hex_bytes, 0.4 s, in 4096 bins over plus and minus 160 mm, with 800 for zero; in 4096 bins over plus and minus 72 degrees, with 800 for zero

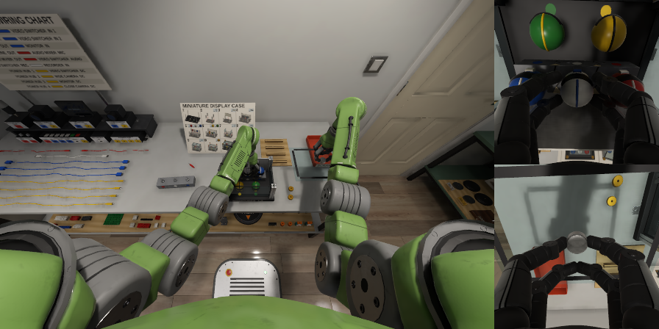R 344 599 461, 0 100 0, -100 0 0, 20, tips 18 -17 145, 18 19 146, -18 5 141, -18 -4 141. L 2 725 465, 0 100 0, -100 0 0, 38, tips 18 27 147, 18 -27 146, -18 -27 146, -18 27 146. Base. Head 0 55. Camera 821, 0 82 57, 100 0 0

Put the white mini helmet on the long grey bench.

800800800800800800F5F8008008008008008008008008008008008007FB803806800800800CCB8007967FA8008647FF8008618018007A37FF800800800800800
